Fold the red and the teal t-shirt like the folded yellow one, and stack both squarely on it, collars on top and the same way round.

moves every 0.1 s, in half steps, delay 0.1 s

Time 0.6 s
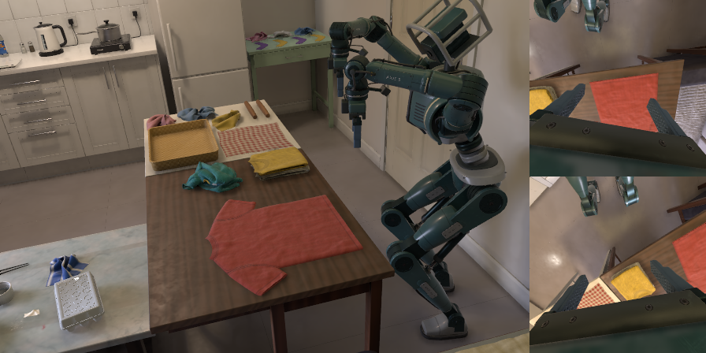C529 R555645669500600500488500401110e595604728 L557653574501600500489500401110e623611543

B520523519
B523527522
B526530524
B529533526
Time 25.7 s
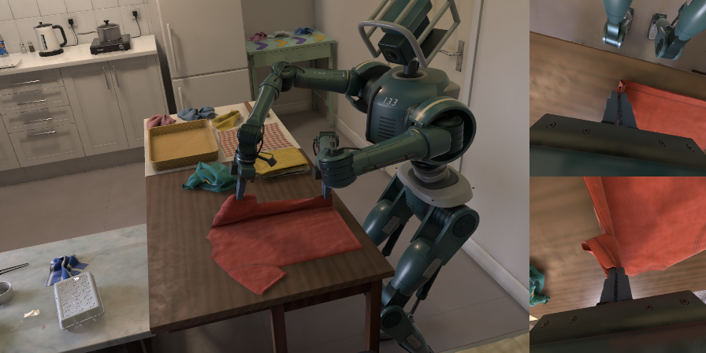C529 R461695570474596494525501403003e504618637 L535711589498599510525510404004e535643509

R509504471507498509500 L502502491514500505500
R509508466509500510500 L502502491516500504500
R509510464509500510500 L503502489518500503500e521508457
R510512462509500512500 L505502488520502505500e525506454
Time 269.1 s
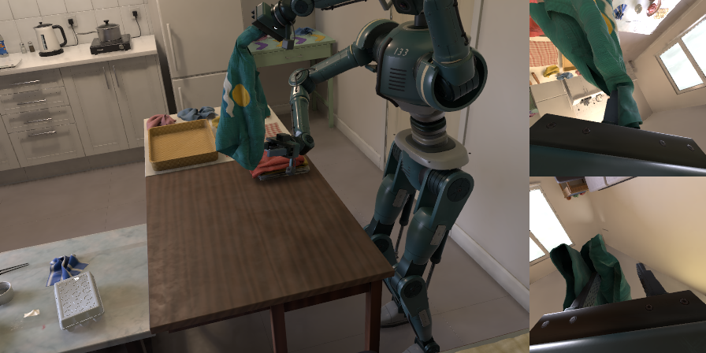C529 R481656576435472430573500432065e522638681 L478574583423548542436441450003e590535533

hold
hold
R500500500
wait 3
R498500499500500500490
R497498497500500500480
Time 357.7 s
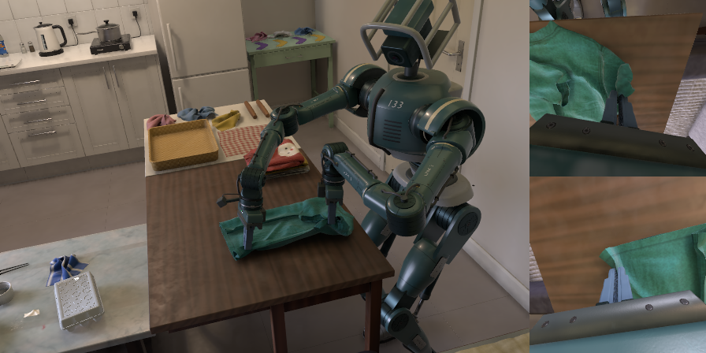C529 R467713530484596479470515594004e502647610 L533700540492599490501490401005e566653477

R496492516486498494500 L484474542493476504500e445454540
R496492516486498494500 L485478544493476504500e446456546
R494494516484500494500 L485480545492476502500e448456552
R494496516484500494500 L486486547492476502495e451458557
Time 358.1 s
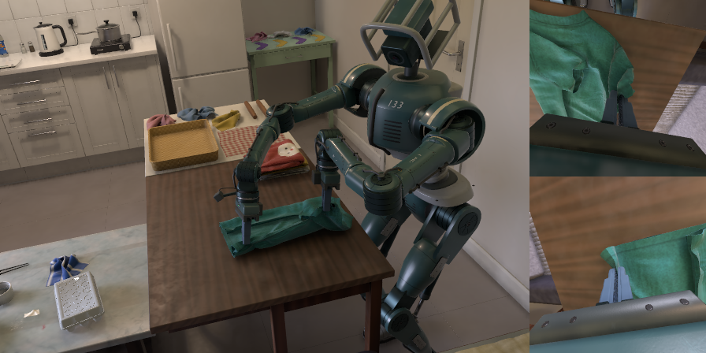C529 R466711533488594468470527591004e499648620 L529695549492598482519484403005e554644487

R494498516483500492500 L485492545493476504500e458460557
R494498516483500492500 L484498546492476502500e461464561
R496502516481500493500 L484506546492476500500e462466566
R494502514481498491500 L484512546492478500500e467470569
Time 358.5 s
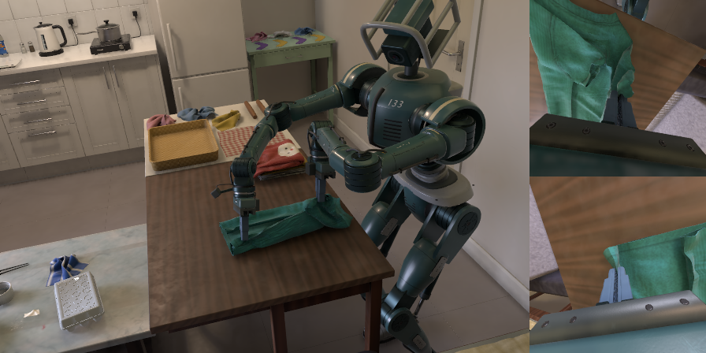C529 R465711537493590457472540587004e497651629 L526695559495597475536478409004e545636500

R495504514481498491500 L485516545492478500500e472488566
R495504512481500493500 L487518543492480500500e476504565
R495504512483500492500 L488522541491480498500
R497506511483498492500 L487522537491480498500
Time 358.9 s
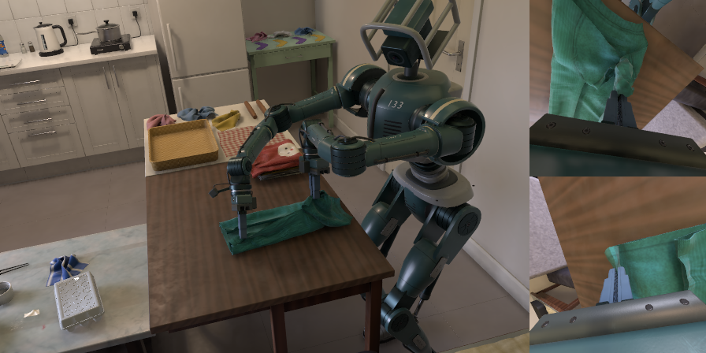C529 R464712539499584445474553581004e498655636 L523698568500595468549472418004e540635514

R497506511483498492500 L488522532492482500500
R497506511483498492500 L491522527492484500500
R496506509485498492500 L492524525493486498500
R496510509486498494500 L493526521493486496500
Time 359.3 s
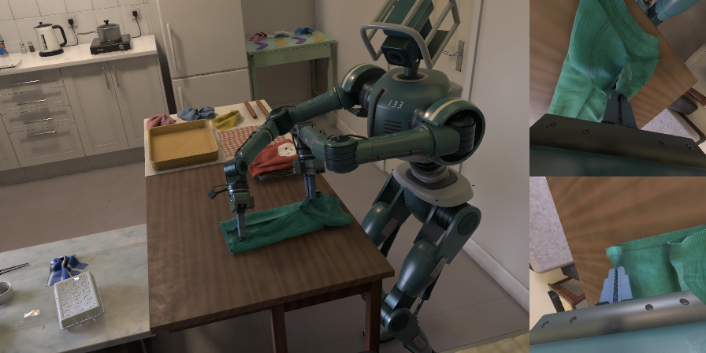C529 R463713542505576436476564573004e499661640 L521703575505592462559466426004e538639524

R496510509486498494500 L493528519493488498500
R496510509488500495500 L494528516493488498500
R498508507488500495500 L495524514495490497500
R497506505490498494500 L497522511496490499500
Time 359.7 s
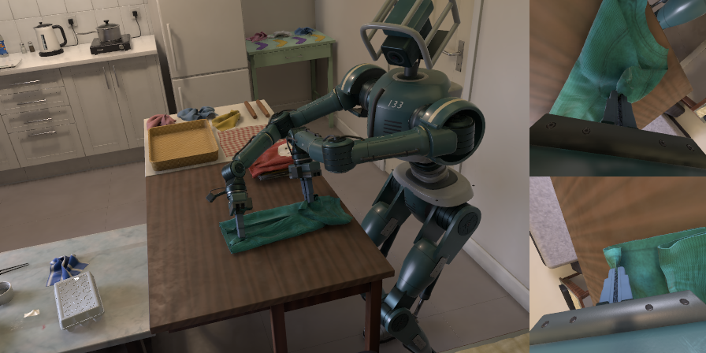C529 R462715544508570429478571567004e501665643 L520709578511590458564461434004e538643532

R497506505493498496500 L496520509496492499500
R501502502496500499495 L497512505
R501502502
hold
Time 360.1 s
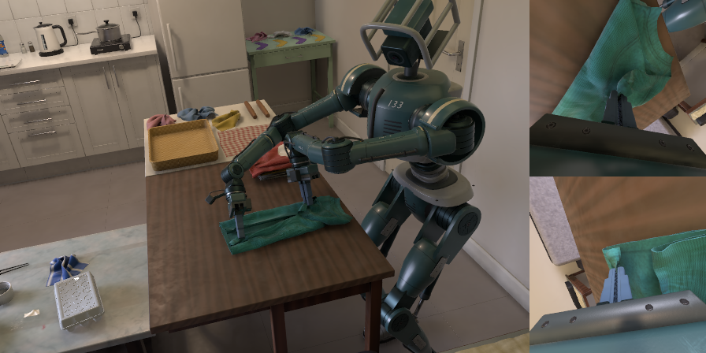C529 R462716544510567426479574564003e502667644 L519712579513589457566460437004e538645535

hold
hold
R500500500
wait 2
R500502500495498497500 L501506502498500501500
R501502502488498495500 L499512504497500503500
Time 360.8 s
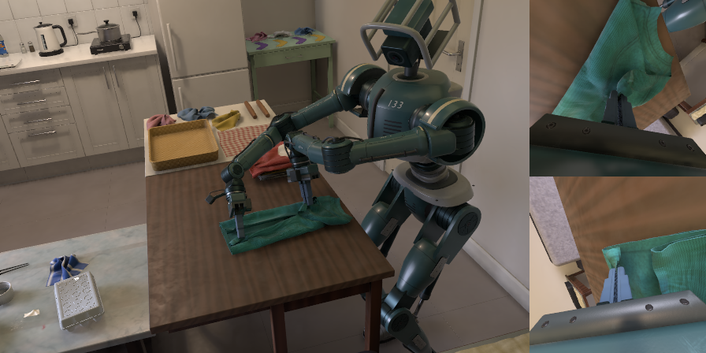C529 R462716544510566426479575563003e502667643 L519712579513589457566460437004e538645535

R499504504486498494500e505512505 L500514506495502504500
R499504504488498495500 L499510504
R499502502493500498500 L499506502498502501500
R502500499498500499500
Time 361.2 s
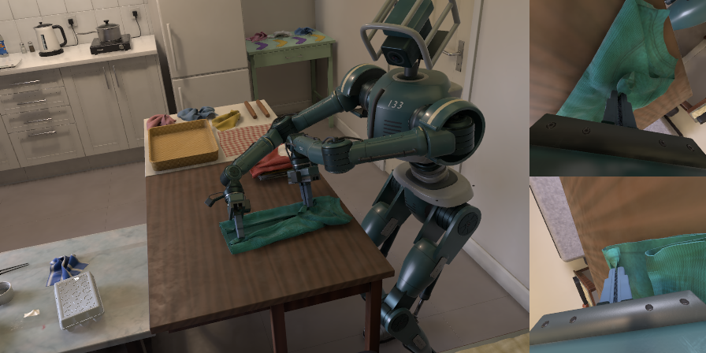C529 R462717545513559421481580557003e503670644 L519714580511588454566459437004e538646537

hold
hold
R500500500500500500510 L500500500500500500509
R500500500500500500504
R500500500500500500503 L500500500500500500510
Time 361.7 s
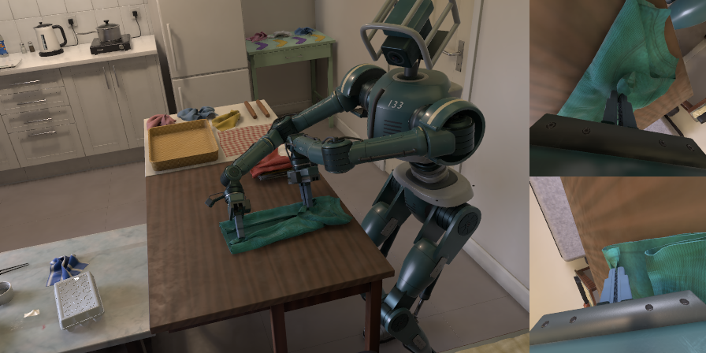C529 R462717545514559421481580557009e503670644 L519714580511588454566459437005e538646537

L501500502500500500504
R500500500500500500505
R500498500
R500498500500500500506 L501500502500500500510
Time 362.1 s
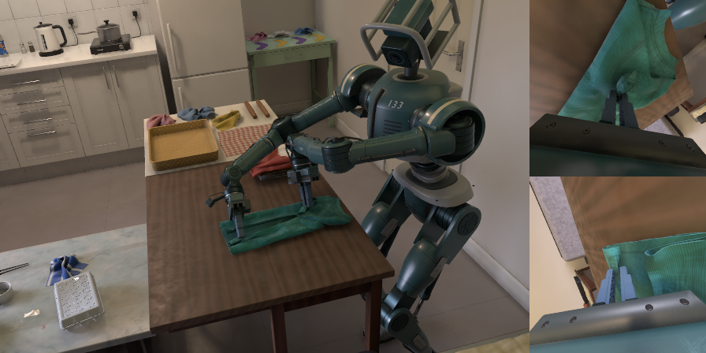C529 R462717545514559421481580557012e503670644 L519714581511588454566459437008e538647538

R498496501 L499498502
R499496502 L499498504501500502507
R498496507502500501500 L496498507503500503500
R496496509504500501503 L491498513506502507500
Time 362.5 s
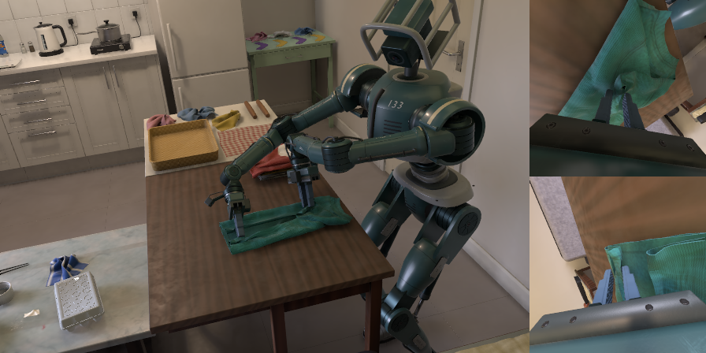C529 R462716545514559421481580557018e503669645 L519714581510588455566460437020e538646538

R494494516504500501500 L484498519507504509500
R493494521507500502503 L481498522509504510504
R492492525509500504500 L485496521511504509500e498488501
R494488524511500503506 L490492515510508508506
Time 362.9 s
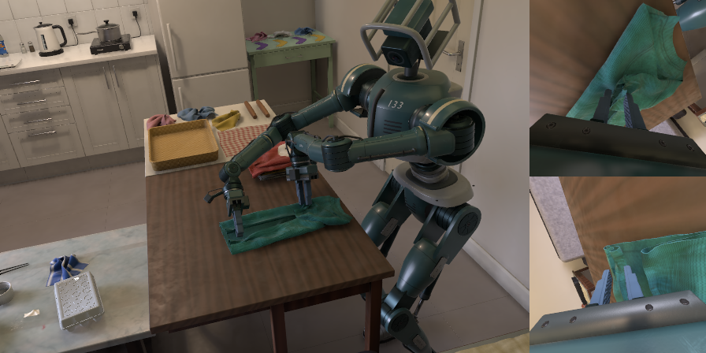C529 R461715549512563423480577560024e502667648 L515714585504591460567468433024e538645539

R499482525518500505500 L496484509512512507500
R500476523525500510506 L504476505516514506506
R498472523530500512500 L507468502518516503500
R500472521530502512508 L509464502517518502508
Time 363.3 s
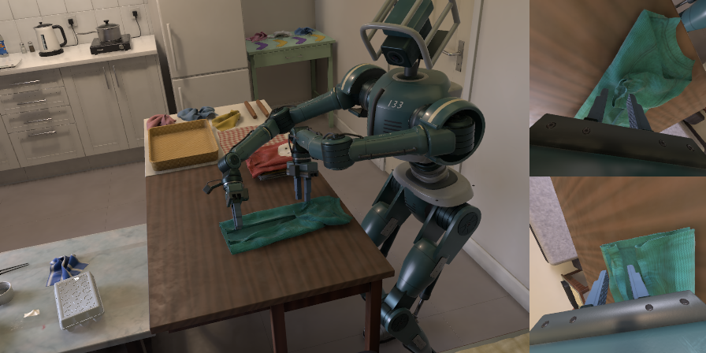C529 R460710554509574434476566571036e499659651 L515709587496595469562478425036e538642532

R500476516530502510500 L511468501517518502500
R500482508530500510510 L510476499515516502510
R501486502530500510500 L511484495514514498500
R502490501528500511511 L512488492512514497511
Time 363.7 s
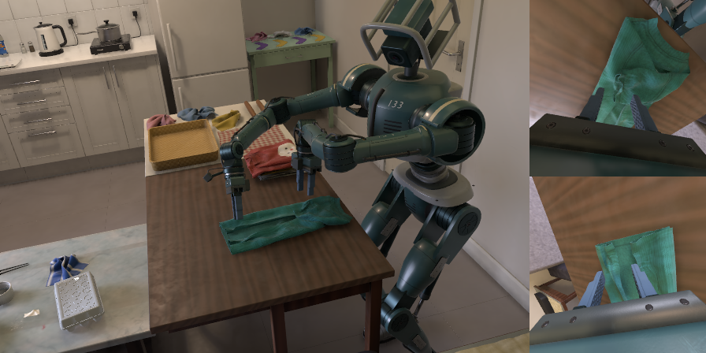C529 R460705557501587451472547584054e497650647 L517703587491598481552488415053e538640523

R504490499526500512500e492464469 L516490489509514495500
R504492499526500512510 L517492487507512496510
R506492498525500510500 L517492485507510496500
R506496500523500508508 L517494485509510495508
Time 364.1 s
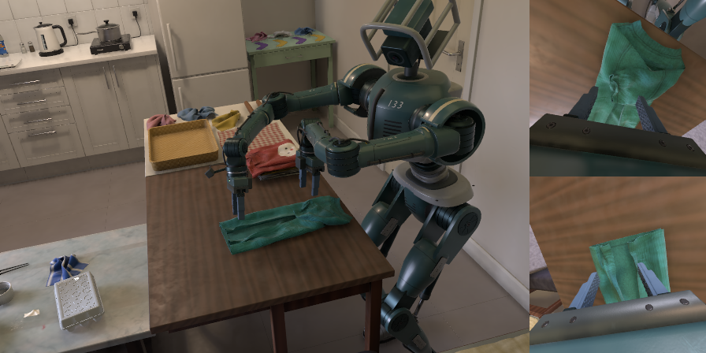C529 R461704557493595469470527591072e495644641 L521701585493599489543493410072e540640516

R506496500521500509500 L516496483507510496500
R508496498521500509506 L518496483507510496506
R508498498519500507500 L516496483505510496500
R508498498516502506504 L514498484506508498504
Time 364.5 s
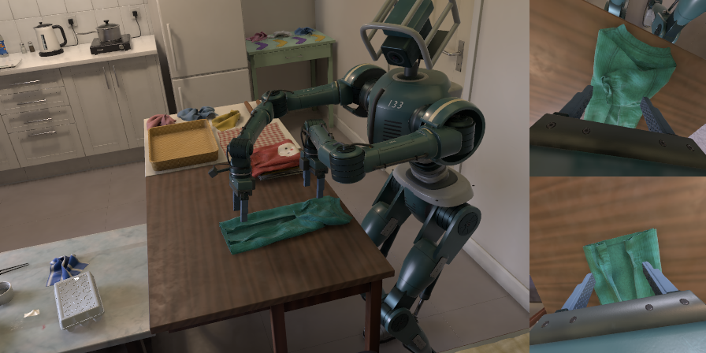C529 R462703557487598485469511594086e495640634 L524700581495600495536497407086e542640509

R506500498514502505500 L513500486506506498500
R504500499512500505500 L511500489503506497500
R502500499 L506500492501504498500
R501500502502500501500
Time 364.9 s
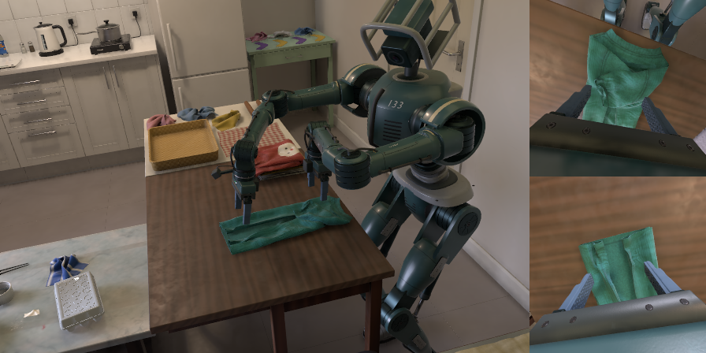C529 R463702556483598494469501595090e496639630 L527700578496600499531500405090e543641505

hold
hold
R501508498500500500503 L502510499
R503518497501500498506 L504520501500500500503e500502500
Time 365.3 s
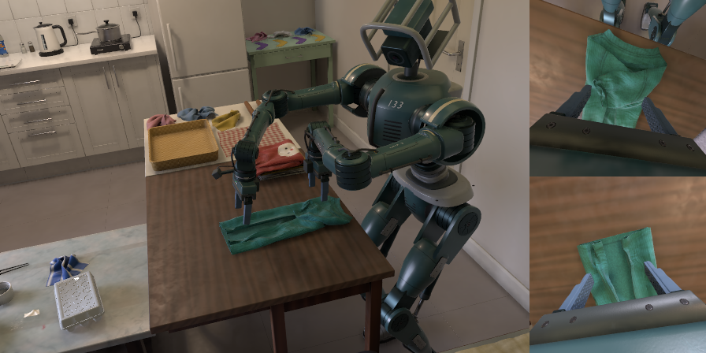C529 R463703556483598495469500595092e496639630 L527701578497600499531500405090e543641505

R504526499 L506528500
R502530499499500498503 L506532500501500498500
R502534499499500498500 L508538500
R504536499501498498503 L508540500501500498504
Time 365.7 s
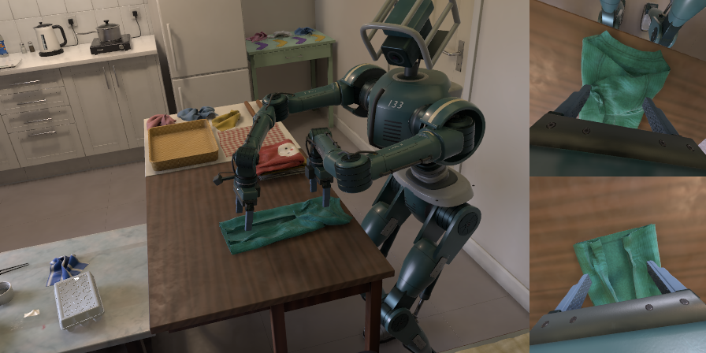C529 R464709556485599495469500595099e496643629 L529708578498600499531500405093e544644505

R504536499 L508540500
R502532499499500498500 L506536500499500498500
R502526499 L506530500499500498500
R502522499501500498500e503502495 L506524500
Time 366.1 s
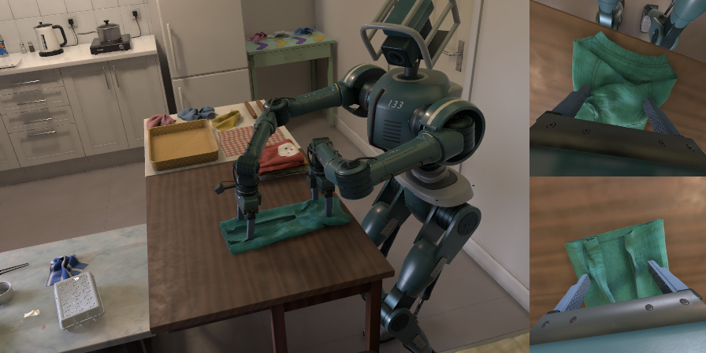C529 R465716556487599495469500595102e497646628 L530715578499600500531500405097e544649505

R502512499e502500493 L502514499
R500502500500500500503e499500498
R500500500
hold
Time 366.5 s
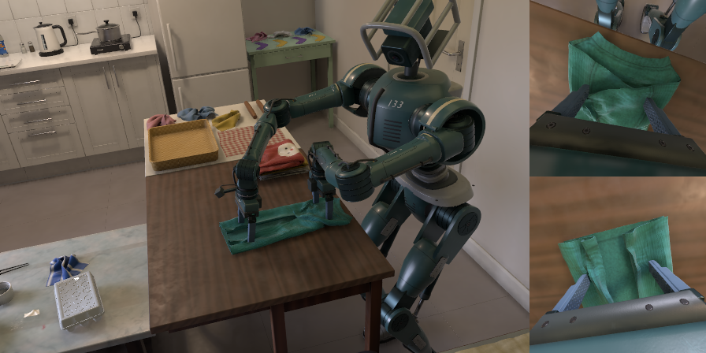C529 R465718556487599496468500595105e497646627 L530717578499600500531500405097e544650506

hold
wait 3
R500502500 L500502500
R500504500 L500504500
R500504500 L500504500
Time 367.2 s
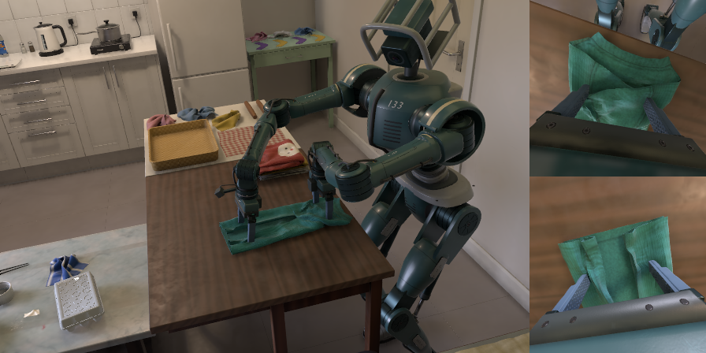C529 R465718556487599496469500595105e497647627 L530717578499600500531500405097e544650506

R500504500 L500504500
R500504500500500500497 L500504500
R500506500500500500509 L500504500
R500506500500500500490 L500504500
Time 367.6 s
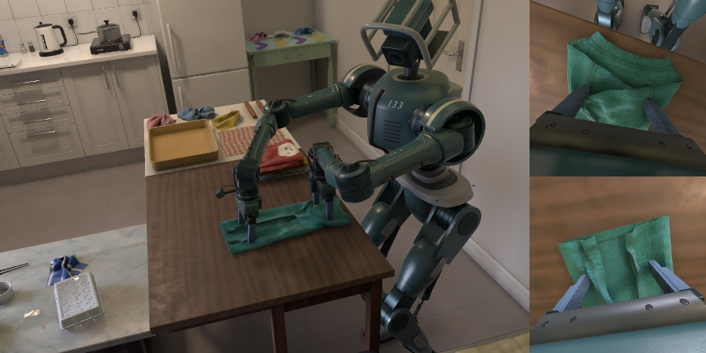C529 R465719556487599496468500595102e497647627 L530718578499600500531500405097e544651506

L500506500
R500504500500500500505
L500504500
L500504500
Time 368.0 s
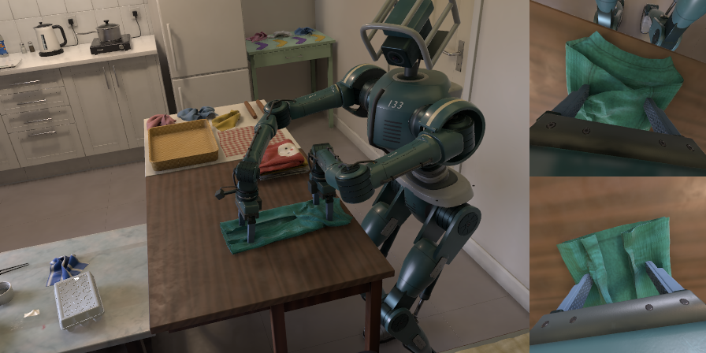C529 R465720556487599496468500595102e497647627 L530719578499600500531500405097e545651506

R500504500 L500506500
hold
L500504500
hold
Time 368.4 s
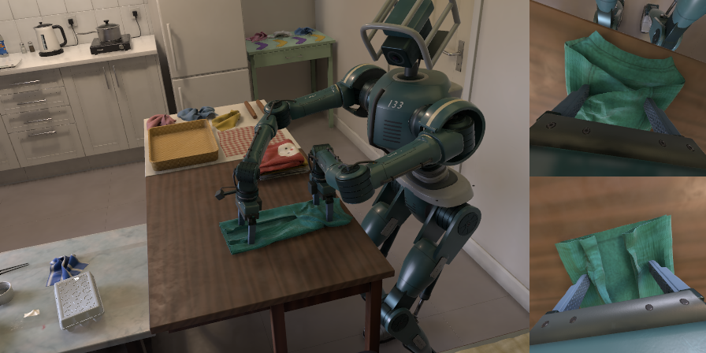C529 R465720556487599496468500595105e497647627 L530720578499600499531499405097e545651506

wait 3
R501504502
R503504503 L502502501
R505504505500502500500 L507504502
R508504506 L509504502502502499500
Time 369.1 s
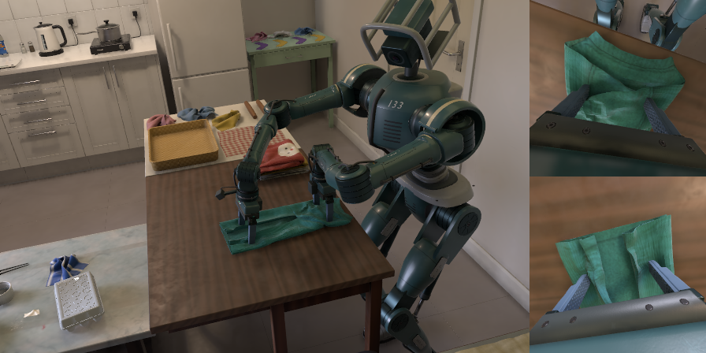C529 R465720556487599496469500595105e497647627 L531720578499600499531499405097e544652506

R510504508 L513502503
R511504509500502500500 L516504504502502499500
R513504511 L518504503
R514504513502504499500 L520504505499502498500
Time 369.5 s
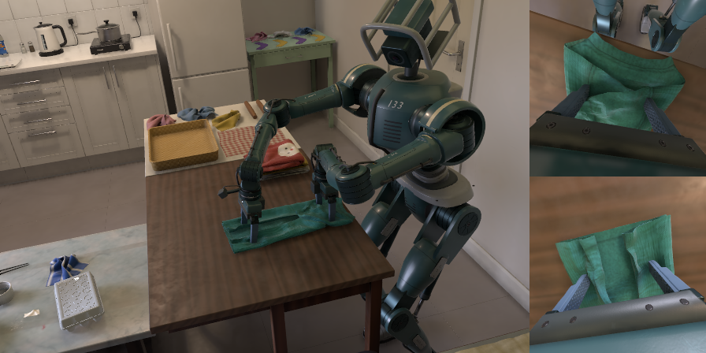C529 R467720558486599495470500595105e496647630 L533720579499600500530500405097e545652506

R516504512 L520504505499504498500
R516504514499504498500 L520504505502504499500
R516504514 L522504504502504499500
R516504514500504500500 L522504504
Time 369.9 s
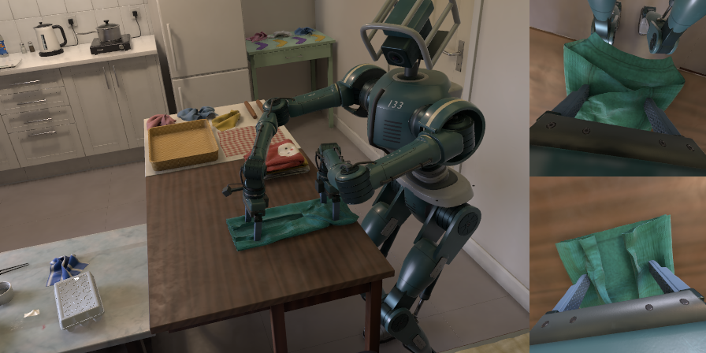C529 R471720560487599496473501596105e496647633 L537720580499600499527500404097e545652506

R516504512 L520504505501502498500
R516504512502502499500 L518504505502502499500
R513504511501504498500 L518504503502502499500
R513504511 L518504503
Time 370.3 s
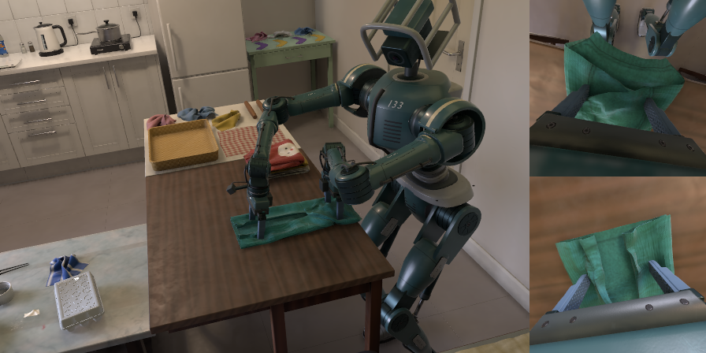C529 R474720563486599496475500597105e496647635 L541720581499600500525500403097e544653507

R511504509 L513504503499502498500
R508504508 L511504503
R505504505500502500500 L509504502502502499500
R503504503
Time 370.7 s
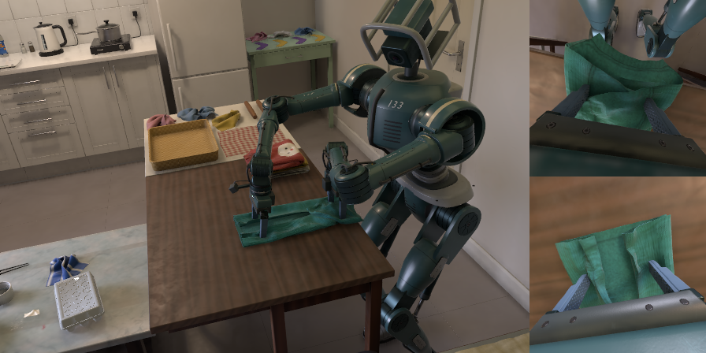C529 R475720564487599496476500597105e496647637 L543720581499600499524499403097e544653507

hold
hold
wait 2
R501494502502500499497 L502488501
R501480502 L502472499
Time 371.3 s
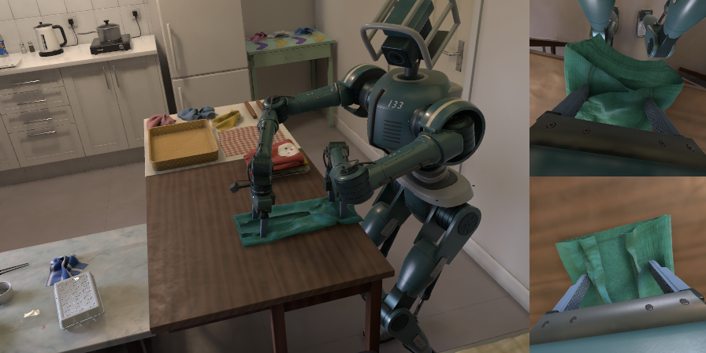C529 R475719564487599497476500597102e496647637 L543719581499600499524500403097e544653507

R500470500 L500462500
R500466500500500500497 L500460500
R500468500 L498460501
R500470500 L498464499500500500495
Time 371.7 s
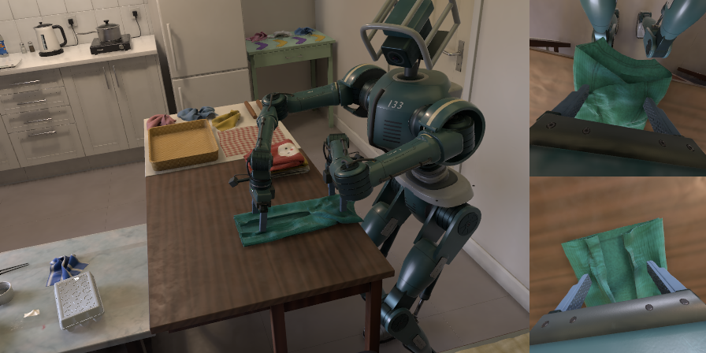C529 R475713564487599497476500597099e495644638 L543710582500600500524500403097e544649507

R498476501498508499500 L494470493500508500500
R498482499496518495495 L493474489501516498496
R496484499498522492500 L490478478501522498500
R496484499498524492495 L487478468501524498496
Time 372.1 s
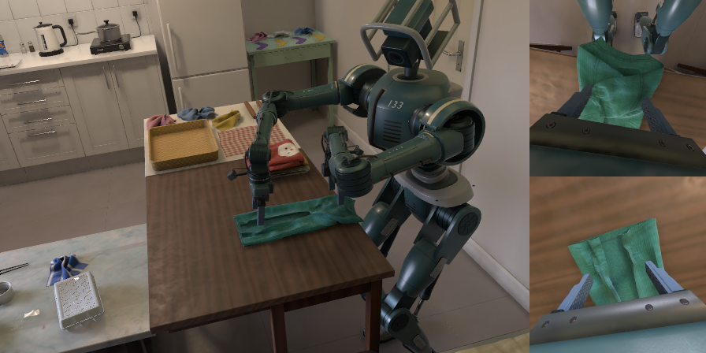C529 R475708564490599497486502599094e495642638 L542705579501600501514501401088e544645503

R494484500498524494500 L483478455504524499500
R491486498498524494496 L479478446503526497495
R489486497496526493500 L474478435501526498500
R489486499496528493495 L470480427501526498496
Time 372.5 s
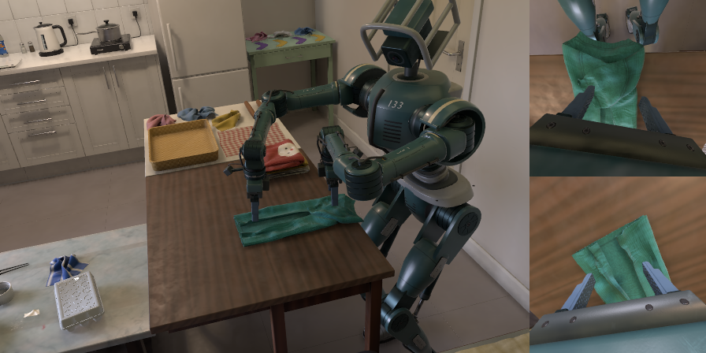C529 R473704564494600496508505600081e495642638 L536699566503600503493503400075e550642492

R487488499498528492500e501494496 L468484420502528499500
R489490497497528490496e500494492 L463486419502530499495
R491492496495528491500e499494498 L464488421501530498500
R491494496496528493495e499500498 L463490425501530498495
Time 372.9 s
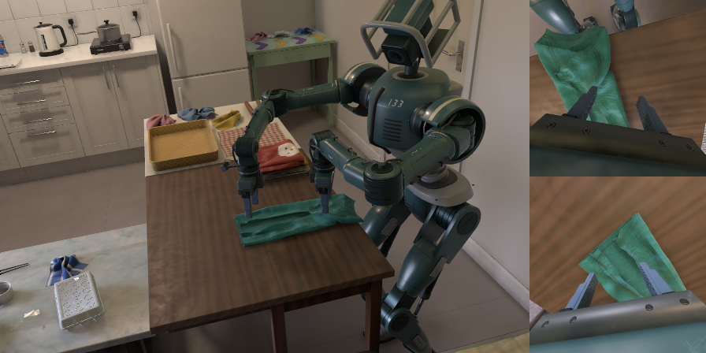C529 R471703563499600494526506596076e495641637 L530697551505600504474505403070e559639480

R491494496496530493500 L461492434501530498500
R495496495498530492495 L461496442502530499496
R495500495500530492500 L461500455504528501500
R496500493501528489495 L460502461507528502496
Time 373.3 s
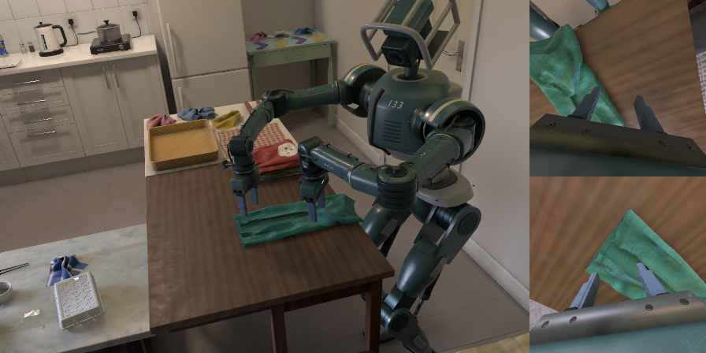C529 R469702562503600492547505588066e495641636 L521695538506600506454508411061e564639476

R496502493503528489500 L458504466507528502500
R495502491504528491496 L454506467507528504497e500498500
R497504488502528491500 L451508472507528504500
R497504488502526491496 L447508473507526504496
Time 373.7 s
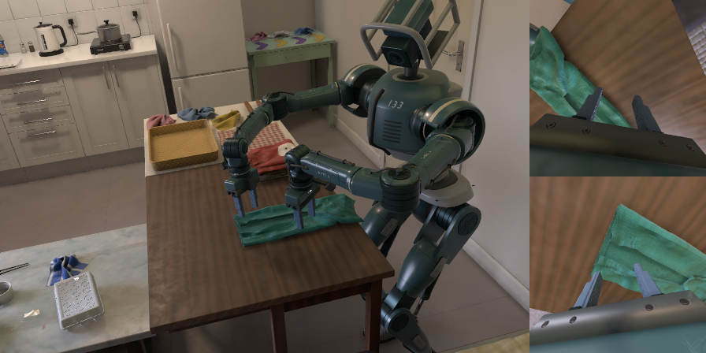C529 R468702560509599492564500576057e496642632 L512696531506599510437512423054e564639475

R497506488504526491500 L446512477507526502500
R497504488502526491496 L446512477507524502497
R498504486502524493500 L447514481507524504500
R497506488502522493497 L448514483505522505497
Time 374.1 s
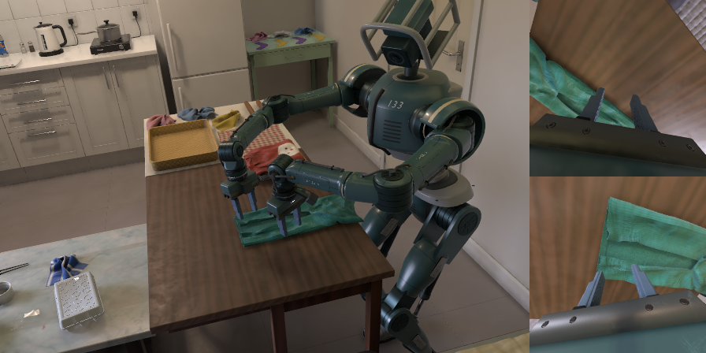C529 R468703558514599492577494563049e496644628 L500699527507599515424515437047e561642479

R498508486502522493500 L448516485505522503500
R497508488502522493497 L449516489505520503500
R499508488502518493500 L452516492505518503500
R499508490502518493500 L457516493505518503496
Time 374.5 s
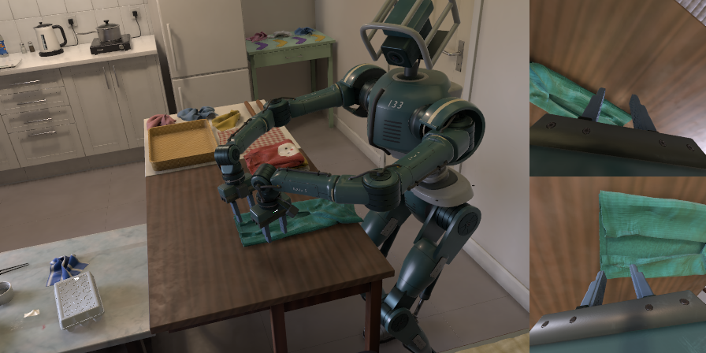C529 R467705555518598491586489550043e497645623 L489702524508598518415516449044e555644486

R497508490501516496500 L459516495505516503500
R497506490501514496496 L462514496503514503500
R497506490501514496500 L464514497503512503500
R500506492501512496500 L470514498503512503500
